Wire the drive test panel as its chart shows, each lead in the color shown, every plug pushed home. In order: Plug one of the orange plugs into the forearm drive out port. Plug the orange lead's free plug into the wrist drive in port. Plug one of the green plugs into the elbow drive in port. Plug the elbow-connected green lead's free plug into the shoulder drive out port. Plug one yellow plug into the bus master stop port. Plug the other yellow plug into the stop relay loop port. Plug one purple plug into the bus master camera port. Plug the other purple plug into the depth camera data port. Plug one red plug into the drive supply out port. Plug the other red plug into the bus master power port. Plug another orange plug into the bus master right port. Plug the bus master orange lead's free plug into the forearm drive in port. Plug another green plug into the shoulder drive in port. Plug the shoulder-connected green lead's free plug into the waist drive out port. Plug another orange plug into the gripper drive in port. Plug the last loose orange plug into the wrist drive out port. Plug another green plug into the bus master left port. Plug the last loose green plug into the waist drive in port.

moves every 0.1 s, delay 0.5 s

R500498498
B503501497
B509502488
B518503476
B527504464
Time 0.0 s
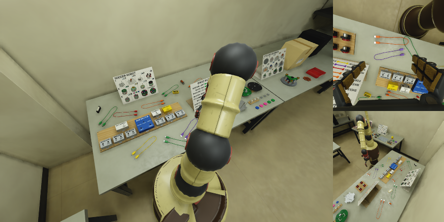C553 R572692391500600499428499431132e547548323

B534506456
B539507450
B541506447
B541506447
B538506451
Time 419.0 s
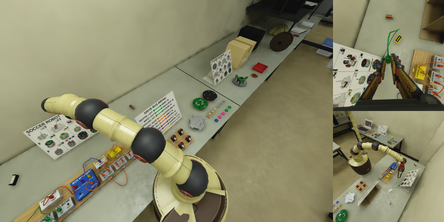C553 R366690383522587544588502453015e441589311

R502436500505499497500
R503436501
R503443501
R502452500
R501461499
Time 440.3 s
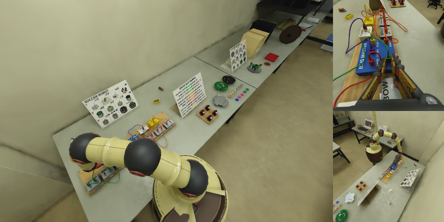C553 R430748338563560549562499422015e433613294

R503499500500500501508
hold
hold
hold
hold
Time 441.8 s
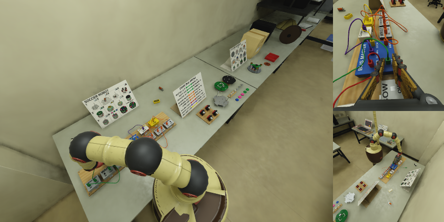C553 R431747338563560549562499422023e434611294

hold
hold
hold
hold
hold
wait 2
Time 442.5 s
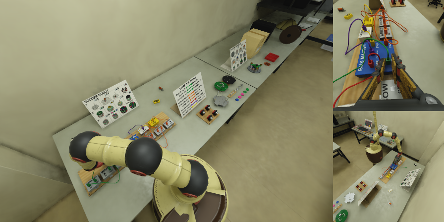C553 R431747338563560549562499422016e434611294

hold
R501499500500500501500
R501500500
R501501500499501502500
R501503500
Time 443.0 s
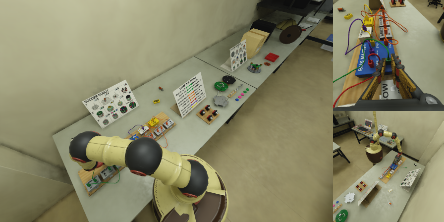C553 R431747338563560549562499422015e434611294

R501504500
R501505500
R501506500
R501507500
R501508500
hold
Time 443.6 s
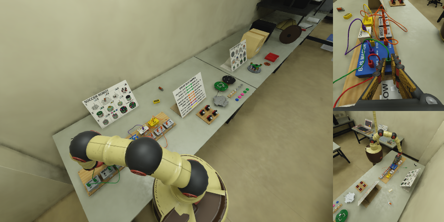C553 R431747338563560549562499421015e433611295

hold
R502503500
R502500500499500503516
R502499500
hold
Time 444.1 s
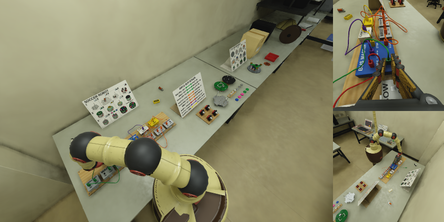C553 R430747339564559549562499421015e432613295

hold
hold
hold
hold
hold
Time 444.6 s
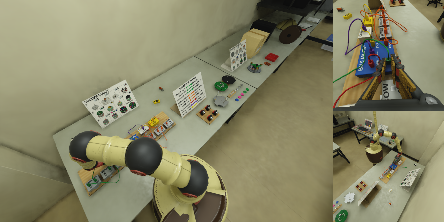C553 R431747338563561549562499421016e434611295

R500497499
R494490495
R487480490
R480469487502501502500
R477462487505503506500
R478456492508506511500
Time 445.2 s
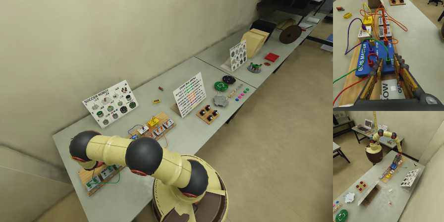C553 R431747338562561549562500421031e434610294

R480453499511508515500
R483455509513509518500
R484460517513510520500
R482470524512509521500
R478478529511508522500
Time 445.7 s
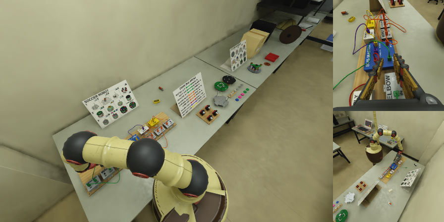C553 R422734333560563550559507420031e437598289

R477486531510507523500
R476490532507506524500
R477495531504505525500
R476498531501504526500
R477501530498502527500
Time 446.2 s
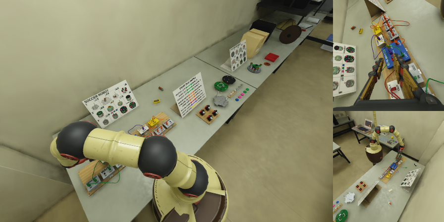C553 R411715340545570556537542417031e445583290

R478505528495501527500
R480510526492501526500
R481514524490501525500
R483519521488500525500
R486523517486500524500
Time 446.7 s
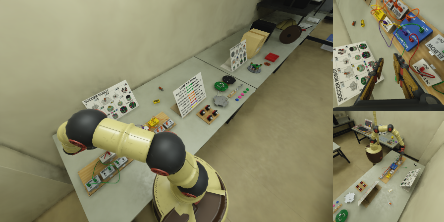C553 R398712357518579558505559419031e454577298

R490528512484500523500
R491530510483500522500
R494534508482499521500
R494535507482499520500
R497538505482499518500
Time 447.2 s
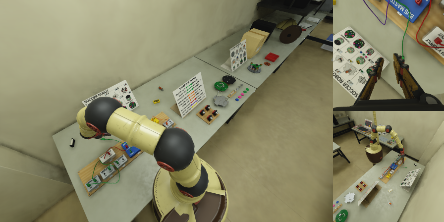C553 R387720369481588544479540411031e462579310

R498537503484500515500
R500533500488500511500
R501529499493499507500
R502522499
R502516499
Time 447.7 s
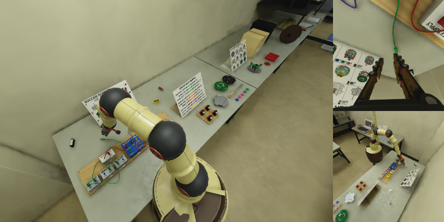C553 R382737374449584517470502405031e459590331

R501507500
hold
hold
R502499499
hold
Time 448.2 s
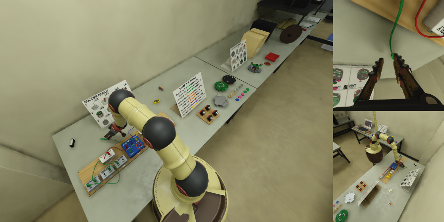C553 R381753374438579505472483406031e458604340

hold
hold
R501499498
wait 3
R502487500501501499500
R502475500504502498500
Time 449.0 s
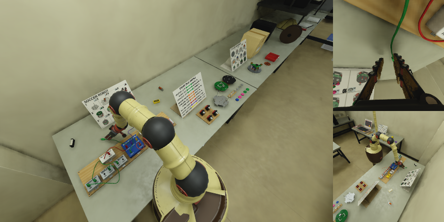C553 R381754374438579505472483406031e457605340

R501463501509503494500
R501459500512505490500
R501455500513507485500
R502455500512507482500
R502459501508506483500
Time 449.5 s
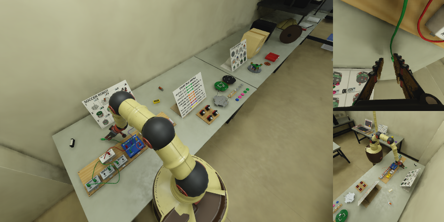C553 R381752374439579506470485406031e458600337

R503467501504504485500
R503473501501503485500e484480496
R503470501498503485500
R503462499494501484500
R503460497490499484500
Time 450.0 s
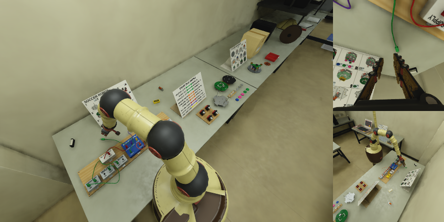C553 R381731375459587528462511408031e460583321

R503476496486498486500
R502496497484497489500
R501514498485496493500
R501521499489496496500
R503519499493497498500
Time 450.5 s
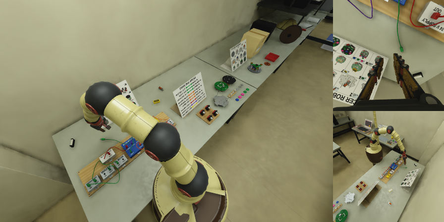C553 R383714375485595526463519409031e456572318

R502511499496498499500
R502504499498499500500
hold
hold
hold
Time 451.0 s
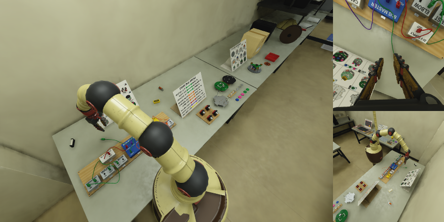C553 R383717373499600503470502405031e452581326

hold
hold
hold
R502497501
hold
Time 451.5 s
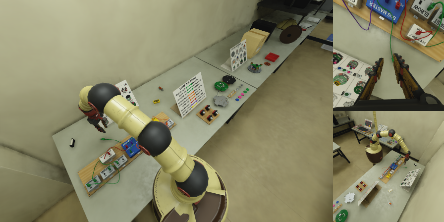C553 R383719373500600500472500404031e451583327

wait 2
R501488500503501501500
R501476500506503502500
R501463500511504503500
R502462500514505505500
R501475502516505509500
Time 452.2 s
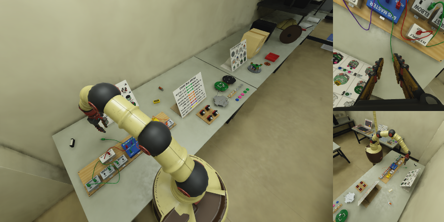C553 R383719373500600500471500404031e451583327

R501495503516504512500
R500517502512501514500
R499530501508499515500
R500540500504497516500
R499544499499495519500
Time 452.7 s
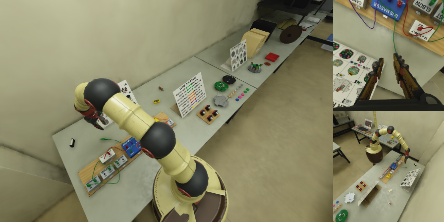C553 R383706374494598517465514407031e457569318

R501547498494494520500
R502547499490493519500e500541535
R502547499487493516500
R502546498485493512500
R502541499487494509500
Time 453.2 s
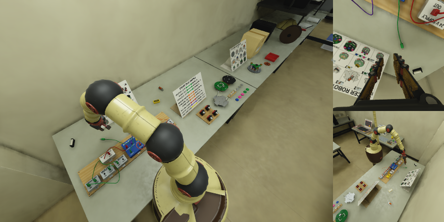C553 R381721375465589531461516409031e460576319

R502535499492496506500
R503527499496498503500
R503518499
R501510500
hold
